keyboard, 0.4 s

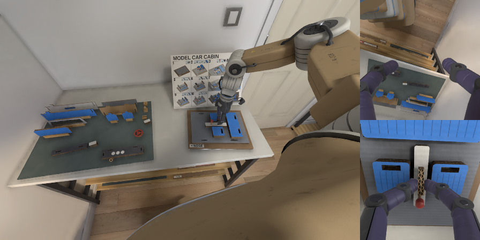R 199 568 451, 0 100 -2, 0 -2 -100, 3, tips 0 -9 146, 0 11 147. L -340 147 -91, -1 100 0, -87 -1 -49, 60, tips 0 39 146, 0 -38 146. Base. Head -31 52. Camera 650, 0 78 62, 100 0 0

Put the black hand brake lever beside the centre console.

R> a1 f2 x3
